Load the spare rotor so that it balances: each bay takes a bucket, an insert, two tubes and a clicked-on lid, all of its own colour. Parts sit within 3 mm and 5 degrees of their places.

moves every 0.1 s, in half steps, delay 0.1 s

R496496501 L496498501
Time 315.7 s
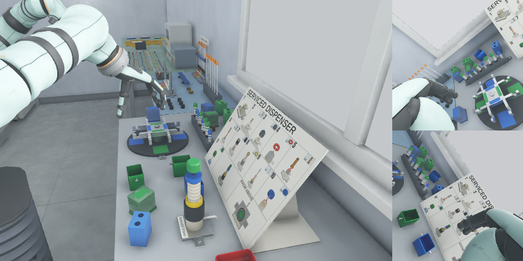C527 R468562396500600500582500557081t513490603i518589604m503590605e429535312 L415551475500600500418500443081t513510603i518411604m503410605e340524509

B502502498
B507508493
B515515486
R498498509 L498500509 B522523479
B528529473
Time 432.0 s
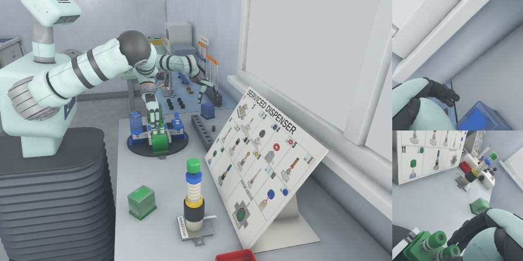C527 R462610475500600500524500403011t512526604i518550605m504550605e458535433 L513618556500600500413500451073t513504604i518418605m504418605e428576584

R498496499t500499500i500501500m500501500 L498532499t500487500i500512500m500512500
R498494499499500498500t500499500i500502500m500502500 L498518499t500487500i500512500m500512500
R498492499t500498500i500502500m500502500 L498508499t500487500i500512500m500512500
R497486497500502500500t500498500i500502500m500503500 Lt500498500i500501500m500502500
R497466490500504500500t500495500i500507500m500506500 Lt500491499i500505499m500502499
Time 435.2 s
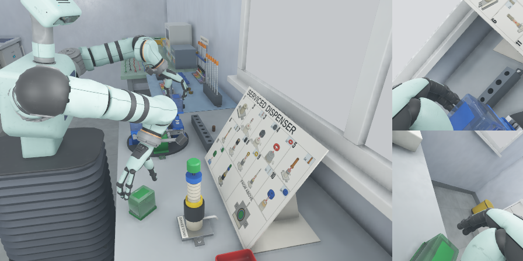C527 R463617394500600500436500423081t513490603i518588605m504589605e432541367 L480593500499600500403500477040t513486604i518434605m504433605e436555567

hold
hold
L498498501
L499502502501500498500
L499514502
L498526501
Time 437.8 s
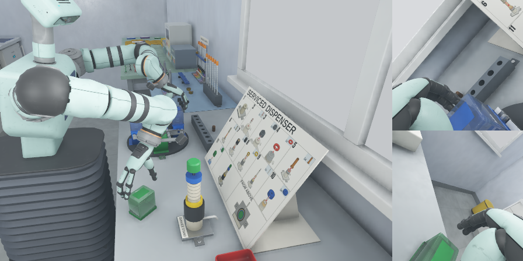C527 R463616394500600500436500423081t513490603i518588605m504589605e432541366 L480606500500600501403501477040t512486604i518434605m504433605e437563567

Lt503465488i499523494m500512497
R499504502500498500500t500508501i500493501m500495500 L496500501t502478495i499514497m500507498
R497524503500492500500t500514501i500488501m500489500 L494506502t500496500i500502500m500501500
R495534503500490500500t500515500i500487500m500487500 L495510503t500501500i500499500m500499500e501518498
R496528501t500512500i500489500m500487500 Lt500501500i500498500m500499500
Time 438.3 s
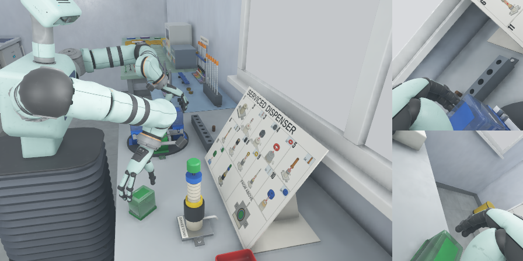C527 R463621394499600500439500421063t513502605i518577606m504580605e434543367 L480608500501600501403501477043t512488605i518433605m504433605e437565567

R496514501499498498500t500502500i500495500 L496496501t500501500i500498500m500498500
R496504501t500511500i500494500m500498500 L496492501t500502500i500498500m500497500
Rt501526497i500486500m500495500 L497480503t500508499i500494500m500492500
R499500502t502539491i499477497m500491499 L499456504500506500500t500508500i500492500m500492500
R499498502m500490499 L496438518500516500500t500506500i500494500m500495500
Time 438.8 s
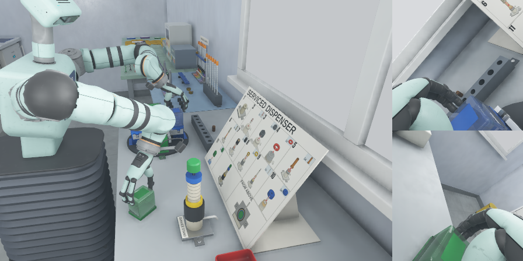C527 R463624395500600500440500420055t513507605i518574605m504575605e434544367 L480603500500600501402501479056t512494604i518427605m503425605e437562568

R498492501t503538490i499474496m500486498 L487428547500530500500t500502500i500499500m500500499
R496478501500502500500i500473496 L481432577500544500500m500502500e450516592
R497450505500504500500 L477452601498556501500t500499500
R498424515500508500500 L474474614499562502500
R499402535500514500500t503536491i499474496 L473486619501564502500
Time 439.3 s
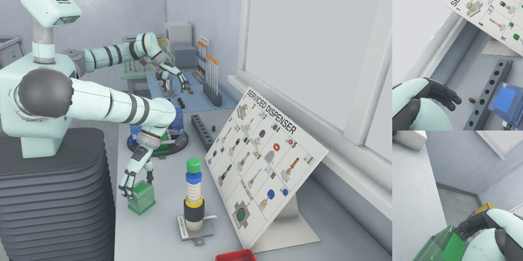C527 R463614396500600500437500422054t513508605i518574605m504574605e431541367 L475589522500600500403500523058t512496604i518426605m503426605e421566592

R499394560498520501500t503534491i499476496m500487498 L475496616500562500500e410548573
R499406589498526501500t503533493i499477497m500488499 L478502613500556500500e416542557
R500426610500530500500t502531493i500478497 L481508600501546502500e432530541
R501446622501532502500t502530494i500479498m500489499 L486518574501530502500e453526525
R501462628501532502500t502529494i500480498e562492579 L490520542501518502500
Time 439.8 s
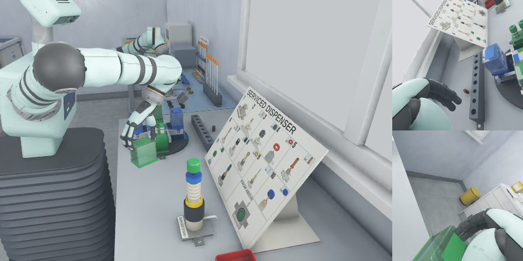C527 R463592420500600499420500440054t513507605i517573605m503574605e440533379 L470591549500600500423500564057t512496604i518426605m503426605e401576606

R500476632502532499500e564504585 L494510518
R500484632502532499500m500490499e562518585
R500492632502532501500t502533493i500477497m500488498e557522592
R498498633502530501500t502535492i500476497
R497500631502526499500 L498498499
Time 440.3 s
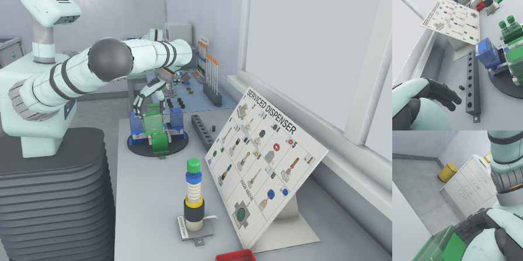C527 R464588457500600499406499465054t513507605i518573605m503574605e456536403 L470592551500600500425500567057t512496604i518426605m503426605e399577607

R498508616502522499500
R497518583502516499500
R498522548
R499514519504504499500
hold
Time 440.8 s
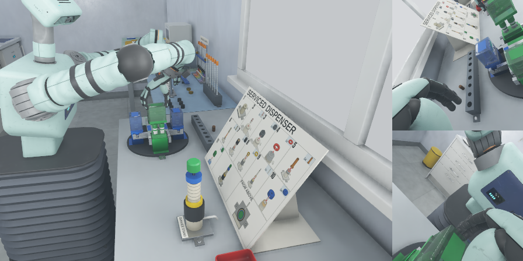C527 R465592477500600499403500476054t513507605i518573605m503574605e461541418 L470592552500600500425500566057t512496604i518426605m503426605e399577607

hold
hold
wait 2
R497498497 L499498496
R497498495 L498496494
hold
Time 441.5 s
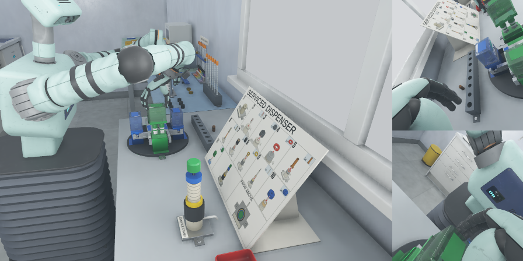C527 R464593476500600500403500477054t513507605i518573605m503574605e461542417 L470592551500600500425500566057t512496604i518426605m503426605e399577607

hold
L498498499
hold
R499498498
R501502498501502502500
R499512498
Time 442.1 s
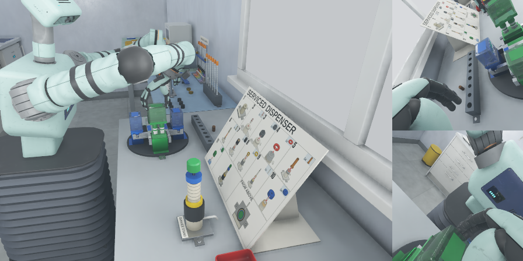C527 R465593476499600500403500477054t513507605i518573605m503574605e461542417 L470592551500600500425500566057t512496604i518426605m503426605e399577607

R498522499500502500500t503534492i499477497m501488498
R498532499
R497538497
R499536496
R499530498
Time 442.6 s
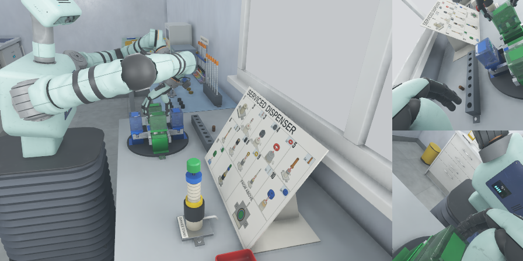C527 R465602476499600500402499478054t513507605i518573605m504574605e463547417 L470592551500600500425500566057t512496604i518426605m503426605e399577607

R498524499
R498518499
R497518497
R497520497
R498522499
